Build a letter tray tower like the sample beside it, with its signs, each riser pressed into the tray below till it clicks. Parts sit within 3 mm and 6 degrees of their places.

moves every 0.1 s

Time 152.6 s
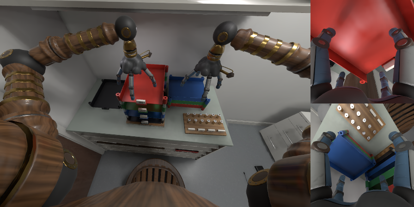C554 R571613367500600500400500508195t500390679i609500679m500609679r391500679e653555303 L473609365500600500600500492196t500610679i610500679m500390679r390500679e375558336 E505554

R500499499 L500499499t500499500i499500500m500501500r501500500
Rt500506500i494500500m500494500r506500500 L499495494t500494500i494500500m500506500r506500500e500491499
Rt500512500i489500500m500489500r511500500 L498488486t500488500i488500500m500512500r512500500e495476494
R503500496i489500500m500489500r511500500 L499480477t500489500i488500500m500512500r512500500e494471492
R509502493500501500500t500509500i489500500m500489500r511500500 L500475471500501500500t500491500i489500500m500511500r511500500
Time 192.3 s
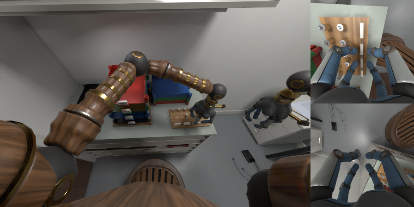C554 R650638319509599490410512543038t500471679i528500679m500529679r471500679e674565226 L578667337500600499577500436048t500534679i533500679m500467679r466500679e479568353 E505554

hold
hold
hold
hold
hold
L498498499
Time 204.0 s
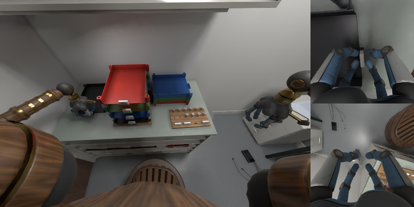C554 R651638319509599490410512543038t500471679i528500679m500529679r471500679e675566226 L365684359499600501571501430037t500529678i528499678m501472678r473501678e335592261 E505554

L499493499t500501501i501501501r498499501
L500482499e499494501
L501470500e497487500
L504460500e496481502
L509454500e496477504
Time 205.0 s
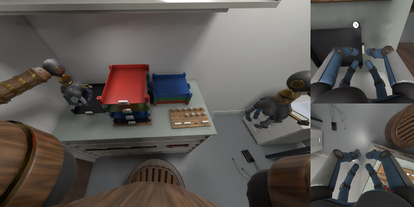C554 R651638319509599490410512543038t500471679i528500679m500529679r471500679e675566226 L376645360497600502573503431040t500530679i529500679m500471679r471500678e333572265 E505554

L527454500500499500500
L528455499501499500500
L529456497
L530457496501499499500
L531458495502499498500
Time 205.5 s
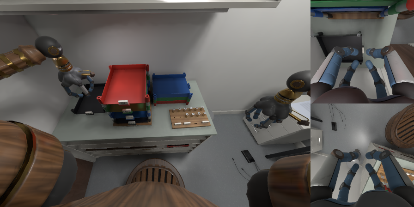C554 R651638319509599490410512543038t500471679i528500679m500529679r471500679e675566226 L391620360496600504574505433040t500530679i529500679m500471679r471500678e334558272 E505554

L532459493502499498500e505482513
L534461492502499498500
L536464490502500497500
L539467489502500496500
L541470489502500496500
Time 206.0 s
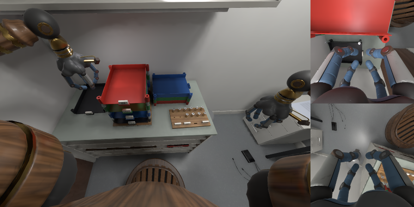C554 R651638319509599490410512543038t500471679i528500679m500529679r471500679e675566226 L411599355500600508575506434040t500530679i529500679m500471679r471500678e337546279 E505554

L544474489501500495500
L546478490500500495500
L548482491500500495500
L550485493500499495500
L551489494499500495500
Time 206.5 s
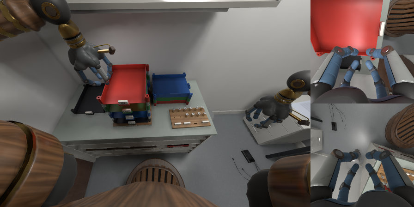C554 R651638319509599490410512543038t500471679i528500679m500529679r471500679e675566226 L438587351507599510576501435040t500530679i529500679m500471679r471500678e344537292 E505554

L551493496498500494500
L551496497497500494500
L552499498497500495500
L552502499497500496500
L552505500497500496500
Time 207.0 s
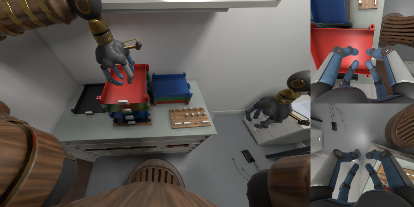C554 R651638319509599490410512543038t500471679i528500679m500529679r471500679e675566226 L467586349514599505576492435040t500530679i529500679m500471679r471500678e359531313 E505554

L551508500497500496500
L550512501497500496500e535500535
L549515501497500496500
L548518502498500497500
L546522501498500498500
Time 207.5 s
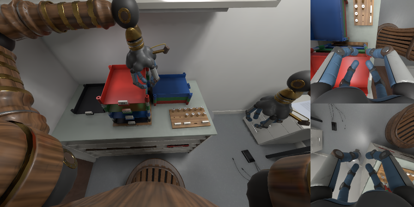C554 R650638319509599490410512543038t500471679i528500679m500529679r471500679e675565226 L495593350519598499575485436040t500530679i529500679m500471679r471500678e379531333 E505554

L545526501
L543530501499500499500
L540533501
L537536501500500500500
L534538501500500501500
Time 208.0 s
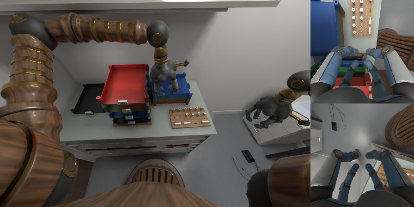C554 R650638319509599490410512543038t500471679i528500679m500529679r471500679e674565225 L518610351518598496575484436040t500530679i529500679m500471679r471500678e402537348 E505554

L533540500501500501500
L532542500501500502500
L531543500501500502500
L530543500502500503500
L529543500502500503500
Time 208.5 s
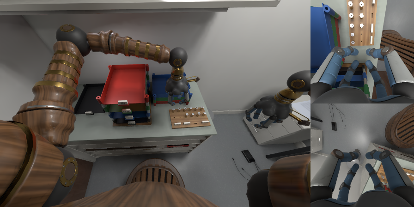C554 R650638319509599490410512543038t500471679i528500679m500529679r471500679e674565225 L537633351512599496576488436040t500530679i529500679m500471679r471500678e425547356 E505554

L530543501502500503500
L530544501502500504500
L531543501502500504500
L531541501502500504500
L530538501502500504500
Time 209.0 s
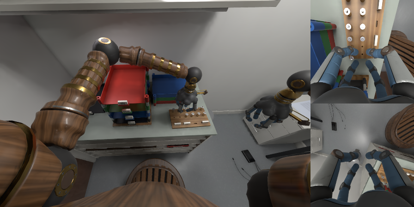C554 R650638319509599490410512543038t500471679i528500679m500529679r471500679e674565225 L554657352504600498577496436040t500530679i529500679m500471679r471500678e450559358 E505554

L526531501502500503500
L519522501502500502500
L510512501
L503505500
hold
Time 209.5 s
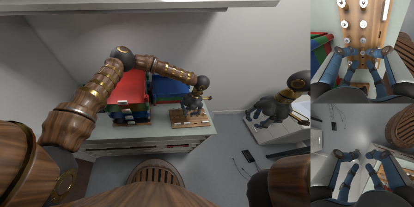C554 R650638319509599490410512543038t500471679i528500679m500529679r471500679e674565226 L563667353500600500577500436040t500530679i529500679m500471679r471500678e463565357 E505554

hold
hold
L499499499
hold
L498499499
hold
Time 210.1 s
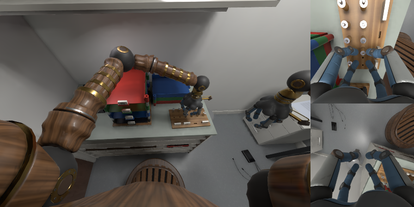C554 R650638319509599490410512543038t500471679i528500679m500529679r471500679e674565225 L563667353500600500577500436040t500530679i529500679m500471679r471500678e463565357 E505554

L498499499
hold
hold
L499504498500501501500
L499510497
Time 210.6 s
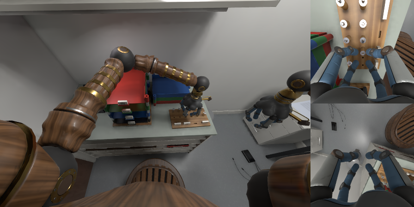C554 R650638319509599490410512543038t500471679i528500679m500529679r471500679e674565226 L563669353499600500576500435040t500530679i529500679m500471679r471500678e463566357 E505554

L499517497
L499521498
L498521499
L499517499
L499509499
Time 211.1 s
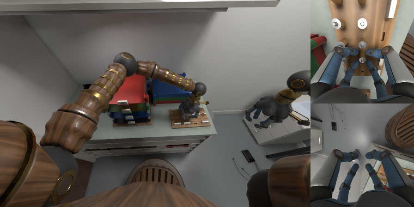C554 R650638319509599490410512543038t500471679i528500679m500529679r471500679e674565225 L563679352499600499576500435040t500530679i529500679m500471679r471500678e465572356 E505554

hold
hold
Lt500497500i497500500m500502500r502500500
Lt500492500i492500500m500508500r508500500
Lt500488500i488500500m500512500r511500500
Lt500488500i488500500m500512500r512500500
